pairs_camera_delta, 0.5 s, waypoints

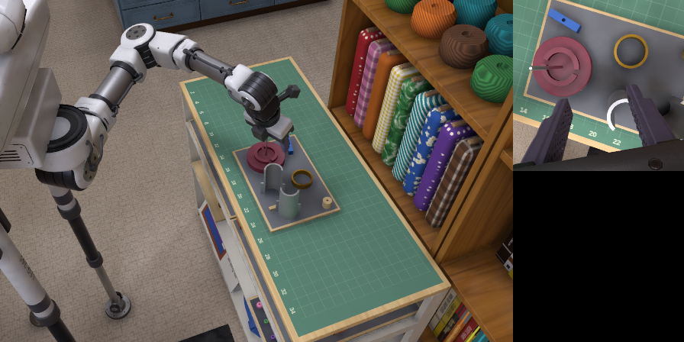R 47 -75 1275, 19 42 89, 78 48 -40, 54. Camera 1093, 1 -65 -76

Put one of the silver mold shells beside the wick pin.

position x=+23 y=+76 z=-45 rotation rx=+0.5 ry=-13.4 rz=-15.9 grip=+14
